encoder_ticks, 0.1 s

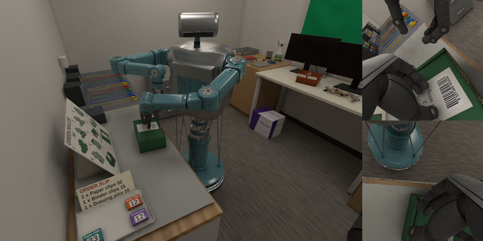R joints 97 32 -90 132 83 -95 -11, 341 -149 958, 30 -61 -73, -23 70 -68, 31, tips 15 24 124, 21 70 125, 4 70 125. L joints 85 3 -88 70 108 -65 -59, 437 -106 899, 0 -1 -100, 48 88 0, 34, tips 15 -23 124, 21 -72 125, 4 -72 125. Torso joints 282. Base. Camera 1079 555 1493, -70 -47 -54, -55 84 -1
3148,2412,1021,3555,2994,966,1919,31,15,24,124,21,70,125,4,70,125,3020,2078,1048,2846,3281,1309,1376,34,15,-23,124,21,-72,125,4,-72,125,282,0,0,2048

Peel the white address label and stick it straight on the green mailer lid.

3158,2476,1036,3581,3027,947,1989,48,15,14,124,21,80,125,4,79,125,3016,2114,1042,2911,3268,1325,1407,35,15,-22,124,21,-71,125,4,-72,125,282,0,0,2048
